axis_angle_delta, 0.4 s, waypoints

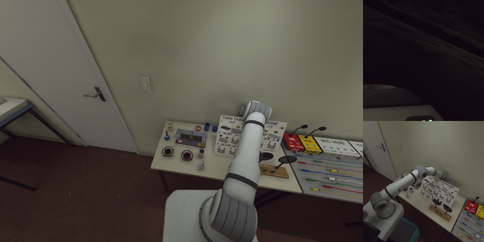R 677 -314 21, 2 0 -100, 32 -95 1, 37. Base. Camera 4 150 848, 69 0 -72, 1 -100 0

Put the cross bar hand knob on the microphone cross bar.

position: -1.2 -0.1 1.9; rotation: 0.00 -0.03 1.00 15.0; gripper: 3.2
base: 0.0 0.0 0.0
